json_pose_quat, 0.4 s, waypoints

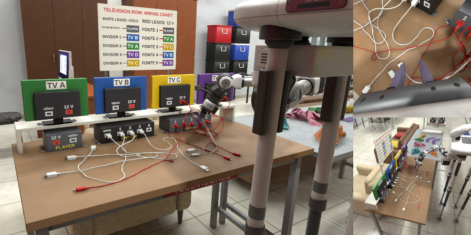R 630 15 125, 35 37 -86, 75 -66 2, 35. Base. Camera -399 771 467, 82 -52 -25, -53 -85 3
{"arm": {"position": [0.630, 0.015, 0.125], "rotation": [0.101, -0.877, -0.401, -0.243], "gripper": 0.035}, "base": [0.000, 0.000, 0.000]}

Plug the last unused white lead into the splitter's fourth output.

{"arm": {"position": [0.590, 0.052, 0.073], "rotation": [0.148, -0.783, -0.563, -0.217]}}
